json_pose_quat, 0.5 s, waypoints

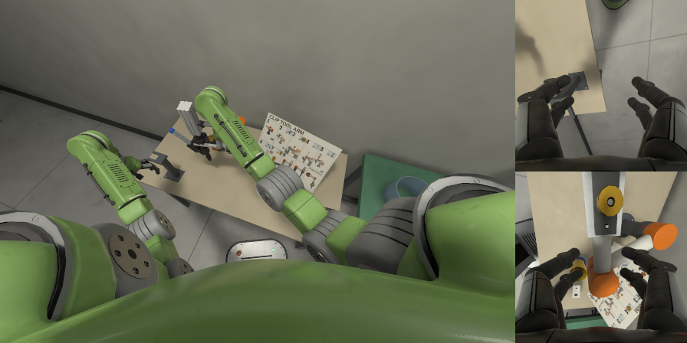R 555 79 1065, 20 -6 -98, 95 -23 20, 60, tips 18 -38 147, 18 38 146, -18 38 146, -18 -38 146. L 433 441 1005, 4 -2 -100, -81 59 -4, 88, tips 19 52 146, 18 -52 147, -18 -52 147, -18 52 147. Base. Camera 98 -2 1663, 45 -4 -89, -9 -100 0
{"right": {"position": [0.555, 0.079, 1.065], "rotation": [0.083, 0.781, 0.616, 0.060], "gripper": 0.060, "thumb": [0.018, -0.038, 0.147], "index": [0.018, 0.038, 0.146], "middle": [-0.018, 0.038, 0.146], "ring": [-0.018, -0.038, 0.146]}, "left": {"position": [0.433, 0.441, 1.005], "rotation": [0.013, -0.452, 0.892, -0.017], "gripper": 0.088, "thumb": [0.019, 0.052, 0.146], "index": [0.018, -0.052, 0.147], "middle": [-0.018, -0.052, 0.147], "ring": [-0.018, 0.052, 0.147]}, "base": [0.000, 0.000, 0.000]}

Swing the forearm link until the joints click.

{"right": {"position": [0.555, 0.079, 1.064], "rotation": [0.082, 0.782, 0.615, 0.063]}, "left": {"position": [0.393, 0.470, 1.017], "rotation": [-0.002, -0.526, 0.850, -0.002]}}
